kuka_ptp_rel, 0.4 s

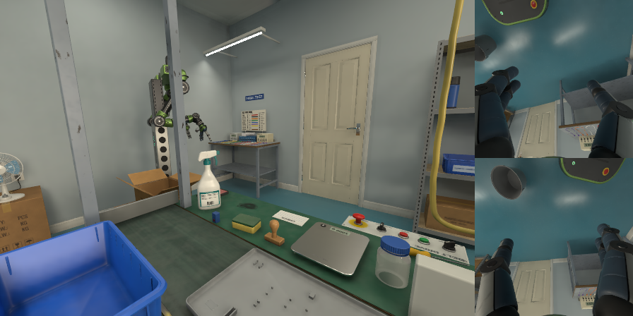R joints 2 -43 144 -35 -76 -101, 265 -278 979, 25 7 -97, -27 96 0, 126, tips 0 -75 146, 12 74 147, -12 74 147. L joints 4 -44 144 -34 -75 -103, 266 280 979, 25 -7 -97, 28 96 0, 107, tips 0 63 145, 12 -62 147, -12 -61 147. Torso joints 725. Base. Camera -439 -2146 1139, 48 86 -18, 87 -50 -3

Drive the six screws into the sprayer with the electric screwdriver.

R: PTP_REL {A1 0.20, A2 -0.08, A3 0.02, A4 0.08, A5 0.17, A6 -0.12}
L: PTP_REL {A1 -0.19, A2 -0.08, A3 0.05, A4 -0.10, A5 -0.06, A6 0.18}
L: GRIP(106.9)
SET_base({forward 55.7, left -0.2, turn_left -3.36})
